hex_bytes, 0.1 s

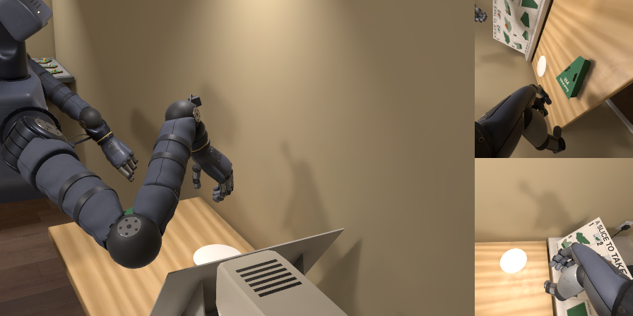R -35 583 1172, -23 92 32, 97 24 2, 30, tips 15 24 124, 21 69 125, 4 70 125, -12 70 122, -27 72 109. L -315 794 1642, 34 86 39, -60 -12 79, 31, tips 16 -15 107, 16 -79 108, 6 -43 75, -10 -41 66, -21 -39 59. Camera 926, 2 39 92, 100 -6 0

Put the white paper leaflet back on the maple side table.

74B88771E7E689394AAEE800800800800800800800800800800800800800800800800800800800800800ADE800800800800800800800800800800800800800800800
